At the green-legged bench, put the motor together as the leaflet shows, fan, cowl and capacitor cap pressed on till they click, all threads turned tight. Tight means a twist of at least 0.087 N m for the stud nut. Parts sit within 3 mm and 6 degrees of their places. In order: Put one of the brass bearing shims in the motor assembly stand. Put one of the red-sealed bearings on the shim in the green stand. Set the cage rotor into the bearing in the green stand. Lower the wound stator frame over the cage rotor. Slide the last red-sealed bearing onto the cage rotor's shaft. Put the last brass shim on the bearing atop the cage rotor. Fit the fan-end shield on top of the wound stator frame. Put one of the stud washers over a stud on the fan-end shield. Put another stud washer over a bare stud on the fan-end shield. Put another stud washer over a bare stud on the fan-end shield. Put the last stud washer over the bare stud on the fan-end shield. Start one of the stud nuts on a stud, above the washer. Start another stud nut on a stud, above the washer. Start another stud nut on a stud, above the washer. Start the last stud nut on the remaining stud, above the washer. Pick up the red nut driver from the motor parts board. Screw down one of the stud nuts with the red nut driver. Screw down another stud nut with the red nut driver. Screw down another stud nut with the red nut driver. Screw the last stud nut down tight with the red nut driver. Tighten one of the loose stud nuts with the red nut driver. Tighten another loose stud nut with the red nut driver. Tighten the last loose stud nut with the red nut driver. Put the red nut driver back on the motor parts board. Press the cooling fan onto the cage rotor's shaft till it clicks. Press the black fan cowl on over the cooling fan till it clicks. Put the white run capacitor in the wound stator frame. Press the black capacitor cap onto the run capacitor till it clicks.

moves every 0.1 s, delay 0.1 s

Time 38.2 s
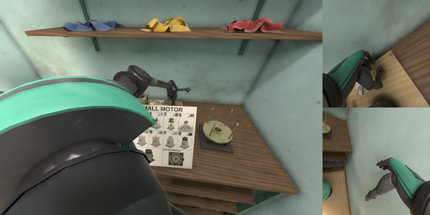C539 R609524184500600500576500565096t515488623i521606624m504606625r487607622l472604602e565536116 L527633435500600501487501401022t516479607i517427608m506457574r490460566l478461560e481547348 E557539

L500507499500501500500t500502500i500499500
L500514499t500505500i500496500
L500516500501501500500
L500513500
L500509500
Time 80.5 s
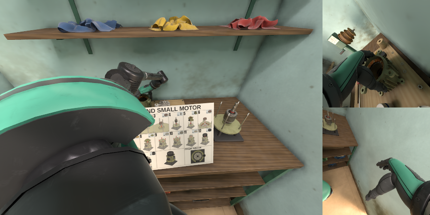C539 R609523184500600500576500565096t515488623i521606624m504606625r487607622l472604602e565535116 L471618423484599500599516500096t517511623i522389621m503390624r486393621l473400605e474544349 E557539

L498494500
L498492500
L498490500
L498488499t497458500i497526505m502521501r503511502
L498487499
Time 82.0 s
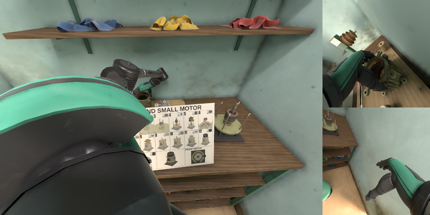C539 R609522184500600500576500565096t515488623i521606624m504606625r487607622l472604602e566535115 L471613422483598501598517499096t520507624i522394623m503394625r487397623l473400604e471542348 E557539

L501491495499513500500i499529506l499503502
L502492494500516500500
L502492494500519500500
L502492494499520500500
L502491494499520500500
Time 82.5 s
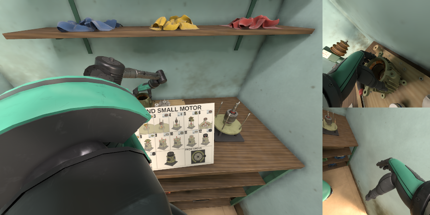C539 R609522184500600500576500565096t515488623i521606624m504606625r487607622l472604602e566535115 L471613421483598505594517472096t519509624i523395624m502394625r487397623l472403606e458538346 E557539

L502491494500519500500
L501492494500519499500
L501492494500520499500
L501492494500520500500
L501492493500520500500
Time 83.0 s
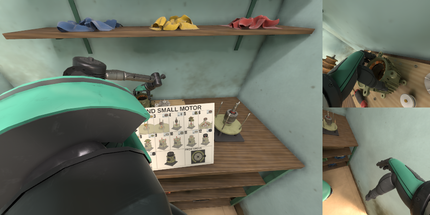C539 R609522184500600500576500565096t515488623i521606624m504606625r487607622l472604602e566535115 L471612419487599510579516441096t519509624i523395624m502394625r487397623l472403606e445537341 E557539

L501492493500519500500
L501492494500519500500
L500492494500520500500
L500493494500520500500
L500493494500519499500
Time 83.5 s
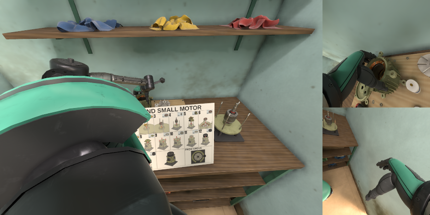C539 R609522184500600500576500565096t515488623i521606624m504606625r487607622l472604602e566535115 L471612418491599513557516419096t520509624i523394624m502394625r487397623l472403606e433536335 E557539

L501493494501519499500
Re500499500 L500493494501520500500e482501484
L499494494500520500500
L499494494500520500500
L499493494501519499500
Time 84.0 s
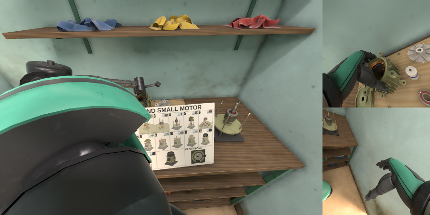C539 R609522184500600500576500565096t515488623i521606624m504606625r487607622l472604602e566534115 L471613416496599515526515405096t519508624i523394624m502394625r487397623l472403606e424535327 E557539

L500494494501519499500
L499494495500519500500
L499494495500520500500
L499493496501518500500
L499494495501515500500
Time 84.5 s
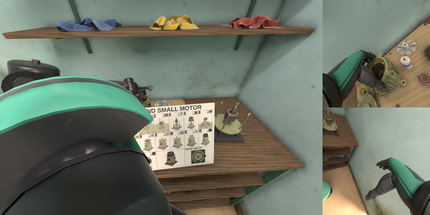C539 R609522184500600500576500565096t515488623i521606624m504606625r487607622l472604602e566535115 L470613414503599514488515402096t519508624i523394624m502394625r486397623l472403606e420533322 E557539

L499494496501512500500
L499493497501509499500
L500493497
hold
hold
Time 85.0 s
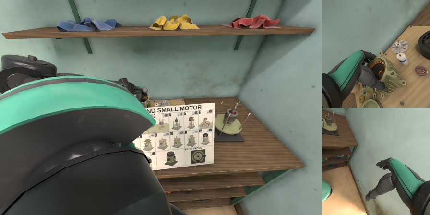C539 R609522184500600500576500565096t515488623i521606624m504606625r487607622l472604602e566535115 L470614414506599514473515405096t519509624i523394624m502394625r486397623l472403606e419530321 E557539

hold
hold
hold
L501491496
L501490496
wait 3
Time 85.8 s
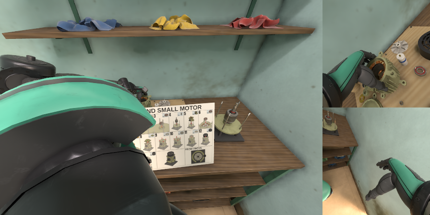C539 R609522184500600500576500565096t515488623i521606624m504606625r487607622l472604602e566535115 L470613413506599514473515405096t519509624i523394624m502394625r486396623l472403606e419530320 E557539

hold
L500494497502500501500
L501496497
L501497497
L501498497
L500498497502500500500
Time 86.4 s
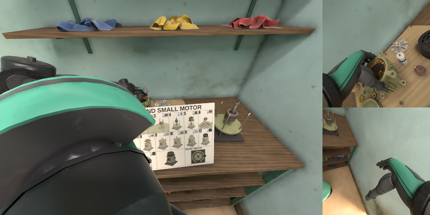C539 R609522184500600500576500565096t515488623i521606624m504606625r487607622l472604602e566535115 L470614413506599515473516405096t519509624i523395624m502394625r486397623l472403606e419531320 E557539

L500500497
L500501497
L500503498501500500500
L500504498
L500494500
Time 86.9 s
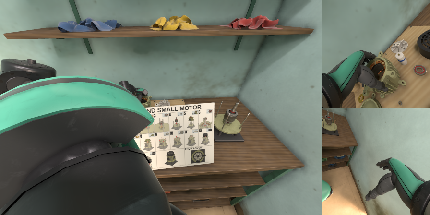C539 R609522184500600500576500565096t515488623i521606624m504606625r487607622l472604602e566535116 L470615413506598518473519406096t519509624i523394624m502394625r486396623l472403606e418532320 E557539

hold
hold
hold
hold
hold
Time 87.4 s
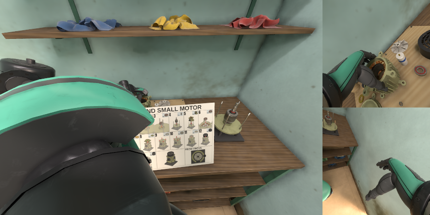C539 R609522184500600500576500565096t515488623i521606624m504606625r487607622l472604602e565534115 L470615413506598517473518405096t519508624i523394624m502394625r486396623l472403606e418532319 E557539

L500500499t499457502i498523505m501517501r501504501
Lt500484503i499509503m501507501r500501500
L500500499t500501500i500499500m500499500r500499500
Lm500499499r500499499l500499499
Lt500502500i500498499m500498499r500498499l500498499
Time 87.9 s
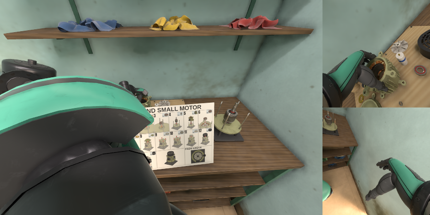C539 R609522184500600500576500565096t515488623i521606624m504606625r487607622l472604602e565535116 L470615414506598518473519406096t519509624i523393624m502393625r486396622l472403606e418532321 E557539

Lt500502499i500498498m500498498r500497499l500497499
Lt500505498i500492495m500495496r500494497l500495498
Lt497516492i499487491m501490493r501490494l500487492
L500501500498500501500t501523487i498482486m502486491r501487491l500483488
L500502500t497526484i498487490m502491494r501490494
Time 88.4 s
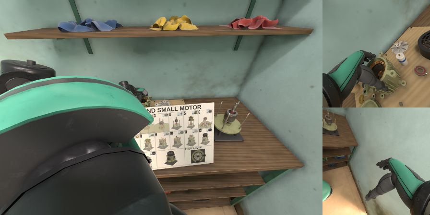C539 R609522184500600500576500565096t515488623i521606624m504606625r487607622l472604602e565535116 L470615414507598519473520406096t519509624i523387621m502387621r486389619l472397603e418532320 E557539

L500501499t496524483i499497497m501497498
Lt497505496i500503503
Lt495495504
Lt499492506m500501501l500499499
Lt500494504i500501501
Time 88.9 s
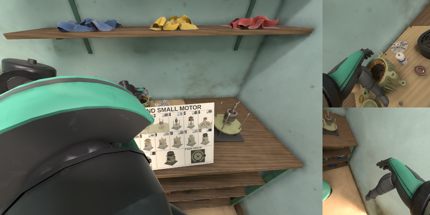C539 R609522184500600500576500565096t515488623i521606624m504606625r487607622l472604602e565535116 L470615413506598518473519406096t515533610i521379615m504379616r487379613l472384593e418532321 E557539

hold
hold
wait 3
L500499500
L500494500
L500487500500499500500
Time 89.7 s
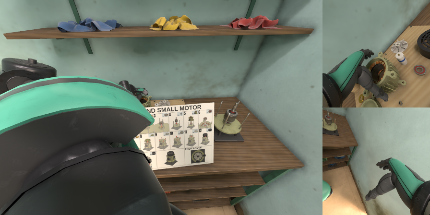C539 R609522184500600500576500565096t515488623i521606624m504606625r487607622l472604602e565535116 L470615413506598517473518406096t515527614i521380616m504379616r487379613l472383593e418532321 E557539

L500479500500495500500
L500476501500490500500
L501480501500486500500
L501488502500483500500
L501494502500481501500
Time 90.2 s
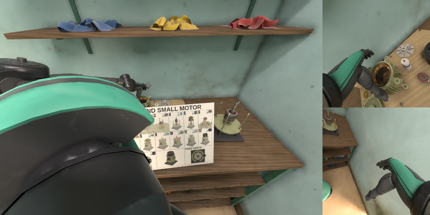C539 R609522184500600500576500565096t515488623i521606624m504606625r487607622l472604602e565535116 L470605414503598518487518403096t515527614i521380616m504379616r487379613l472383593e417531319 E557539

L501496502499480501500
L500497502500480500500
L501498502500480500500
L501499501500481501500
L501499501500481501500
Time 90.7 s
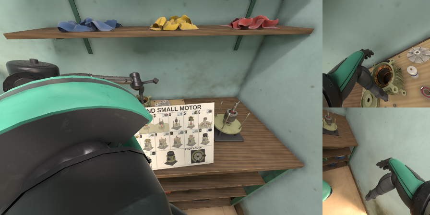C539 R609522184500600500576500565096t515488623i521606624m504606625r487607622l472604602e565535116 L470604414498598518519518403096t515527614i521380616m504379616r487379613l472383593e420533323 E557539

L500500501500480501500
L500501501500480500500
L501501502499481500500
L501500502499481501500
L500500501499480501500
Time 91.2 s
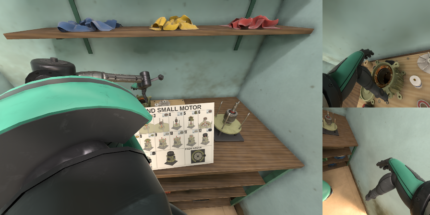C539 R609522184500600500576500565096t515488623i521606624m504606625r487607622l472604602e565535116 L470604415492599515553517417096t515527614i521380616m504379616r487379613l472383593e427534330 E557539

L500500501500480501500
L500500502500480501500
L501500502500481500500
L500501502500481500500
L500501501500481500500
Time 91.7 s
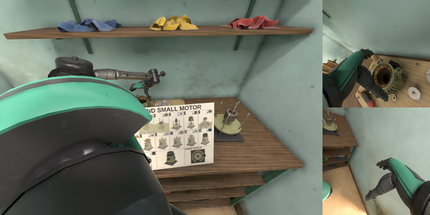C539 R609522184500600500576500565096t515488623i521606624m504606625r487607622l472604602e565535116 L470604415487599511578517440096t515527614i521380616m504379616r487379613l472383593e436535338 E557539

L500501501500480501500
L500501502499480501500
L500502502499481500500
L500502502500482500500
L500501501500488500500
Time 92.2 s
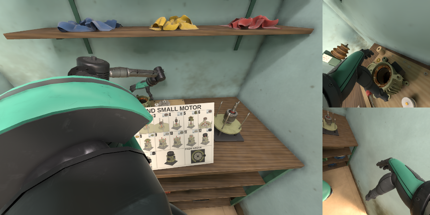C539 R609522184500600500576500565096t515488623i521606624m504606625r487607622l472604602e565535116 L470605416484599506593517468096t515527614i521380616m504379616r487379613l472383593e447537343 E557539

hold
L499499500500499500500
hold
Re494496498 L500500500e503495501
L501507499
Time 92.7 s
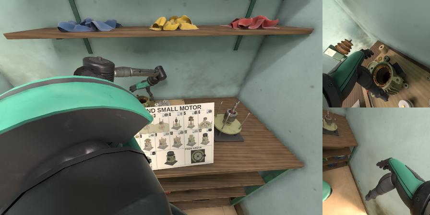C539 R609522184500600500576500565096t515488623i521606624m504606625r487607622l472604602e565535116 L470605416484599504596517478096t515527614i521380616m504379616r487379613l472383593e451538345 E557539

L501514499500500501500
L500523499
L500523500
L500519500
L500515499
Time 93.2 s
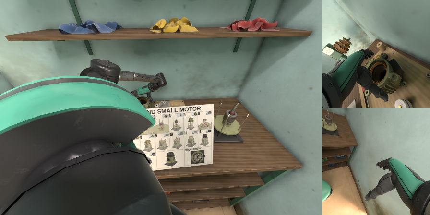C539 R609524184500600500576500565096t515488623i521606624m504606625r487607622l472604602e564535115 L470616416482598504596518478096t515527614i521380616m504379616r487379613l472383593e455540346 E557539

L500509499
L500506500
hold
hold
hold
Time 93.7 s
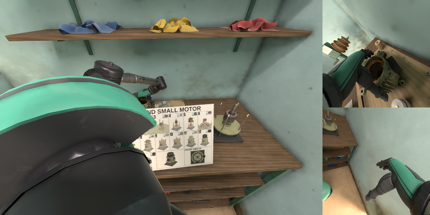C539 R609524184500600500576500565096t515488623i521606624m504606625r487607622l472604602e564535115 L471620416483598504596518478096t515527614i521380616m504379616r487379613l472383593e457542346 E557539

hold
hold
L500501501
hold
L500501501
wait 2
Li500503502m500501501r500502501l500502502
Lt500497502i500507504m500505503r500505504l500505505
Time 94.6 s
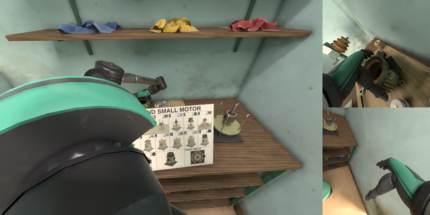C539 R609524184500600500576500565096t515488623i521606624m504606625r487607622l472604602e564535115 L471620416483598504596518478096t515527614i521380616m504379616r487379613l472383593e457542346 E557539

Li500507504m500505503
Lt500496503i500506504m500505504r500505503l500505504
Lt500496502i500504503m500504503r500507504l500504503
Li500505503m500505503r500506503l500504503
Lt500496502i500502501m500506503r500505503l500504503
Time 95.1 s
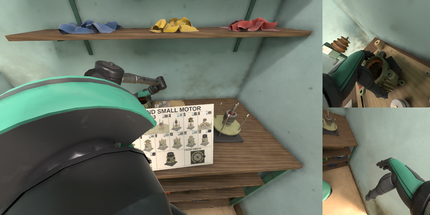C539 R609524184500600500576500565096t515488623i521606624m504606625r487607622l472604602e564535115 L470620416483598504596518478096t515522618i521387621m504386621r487387619l472391599e457542346 E557539

Lt500497502i500501500m500505503r500505502l500506504
L500500500t500496503m500505503r500505502
Lt500496502m500505502r500505501l500505503
Lt500495503m500506501r500504501l500503502
Lt500496501i500503501m500502500r500502500l501500500
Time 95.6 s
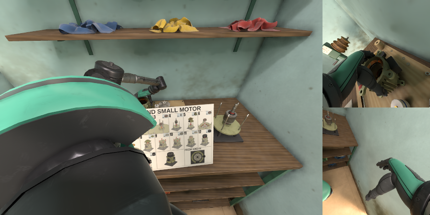C539 R609524184500600500576500565096t515488623i521606624m504606625r487607622l472604602e564535115 L470620416483598504596518478096t515518620i521388621m504393625r487395621l472399604e457542346 E557539

Lt500477505i499512504m500507501r500503501l500499499
Lt501456505i499521505m500512501r500505501
Lt502449502i499525505m500516501r500508502
Lm500517501
Lr501509502
hold
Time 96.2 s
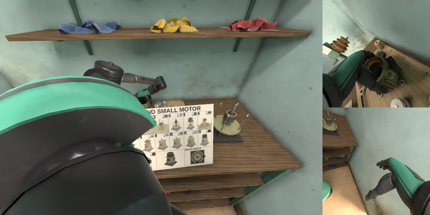C539 R609524184500600500576500565096t515488623i521606624m504606625r487607622l472604602e564535115 L471620416483599504596517478096t515513622i522392622m504393625r487395621l473401605e456542346 E557539

Lt501453501m501518502
Li498524505r501510502
L498500501
L498498501t501454500m500520501
L497497501
